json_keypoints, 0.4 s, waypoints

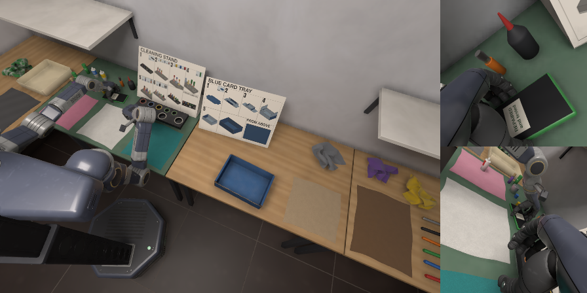R 466 -152 142, 16 19 -97, 63 74 24, 39, tips 15 20 124, 21 74 126, 4 74 126, -13 75 122, -27 76 109. L 748 65 14, 2 0 -100, -98 21 -2, 67, tips 15 -5 124, 21 -87 126, 4 -87 125, -13 -87 122, -28 -84 109. Base. Camera -165 -575 1004, 50 -3 -86, 2 -100 5
{"right": {"points": [447.4, -174.5, 258.1, 447.4, -174.2, 134.5, 484.8, -130.2, 148.9], "thumb": [14.7, 19.7, 124.4], "index": [21.1, 74.2, 125.6], "middle": [3.7, 74.1, 125.5], "ring": [-12.9, 74.8, 121.5], "little": [-27.1, 76.3, 109.4]}, "left": {"points": [746.5, 64.6, 134.5, 705.9, 73.7, 13.8, 790.9, 55.9, 15.2], "thumb": [15.2, -5.0, 124.3], "index": [21.2, -86.7, 125.6], "middle": [4.0, -87.1, 125.4], "ring": [-12.7, -87.2, 121.6], "little": [-27.6, -83.5, 109.3]}, "base": [0.0, 0.0, 0.000]}

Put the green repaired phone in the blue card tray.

{"right": {"points": [447.8, -174.4, 257.9, 447.7, -174.2, 134.3, 485.2, -130.0, 148.7], "thumb": [14.8, 19.4, 124.4], "index": [21.1, 73.5, 125.6], "middle": [3.8, 74.2, 125.5], "ring": [-12.8, 74.5, 121.5], "little": [-27.2, 76.1, 109.4]}, "left": {"points": [746.4, 63.6, 144.2, 713.8, 71.1, 23.5, 784.1, 56.4, 25.0], "thumb": [16.2, -31.6, 122.1], "index": [21.1, -75.1, 125.3], "middle": [4.0, -80.3, 124.4], "ring": [-12.6, -83.7, 121.5], "little": [-27.6, -83.6, 109.3]}, "base": [0.0, -0.1, 0.000]}
